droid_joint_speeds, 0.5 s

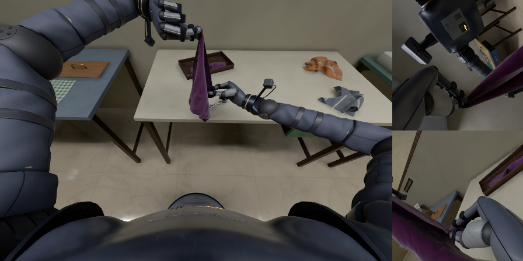R joints 62 57 -84 109 61 7 96, 538 -60 1041, -3 100 -9, 100 3 0, 0, tips 15 40 125, 22 48 125, 7 50 126, -10 43 56, -22 42 51. L joints 102 21 -98 55 7 103 6, 518 -1 1254, -15 -98 -10, 99 -15 0, 0, tips 13 -44 124, 24 -46 124, 7 -52 127, -10 -43 56, -22 -42 51. Torso joints 704. Base. Head 0 57. Camera 120 0 1402, 54 0 -84, 0 -100 0

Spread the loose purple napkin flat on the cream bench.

[0.42, 0.07, -0.44, 0.06, 0.61, 0.09, -0.49, 1.00, 0.000, 0.000, 0.000, 0.000, 0.000, 0.000, 0.000, 0.000, 0.000, 0.000, 0.000, 0.000, 0.000, 0.000, 0.000, 0.02, 0.01, -0.02, 0.02, -0.02, -0.03, 0.02, 1.00, 0.000, 0.000, 0.000, 0.000, 0.000, 0.000, 0.000, 0.000, 0.000, 0.000, 0.000, 0.000, 0.000, 0.000, 0.000, 0.000, 0.000, 0.000, 0.000, 0.00, 0.00]
